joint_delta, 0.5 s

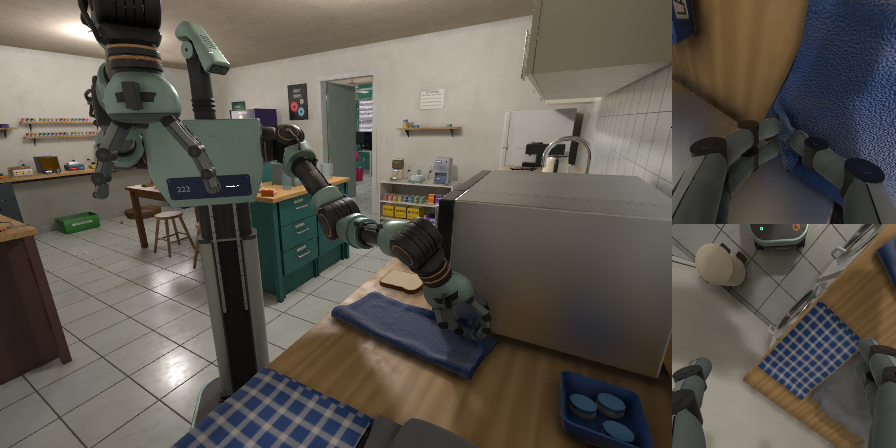R joints 105 -23 11 6 -115 -65, 623 13 1274, 0 0 -100, 0 100 0, 126, tips 0 -75 146, 12 74 147, -12 74 147. L joints 47 19 53 -19 -91 45, 632 545 948, 4 55 -83, -49 -72 -50, 8, tips 0 14 145, 12 -11 147, -12 -12 147. Torso joints 749. Camera 1132 167 1347, -94 19 -29, 21 98 -3

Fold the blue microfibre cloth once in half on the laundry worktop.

L521507537508448469538t500520500i500479500m500479500
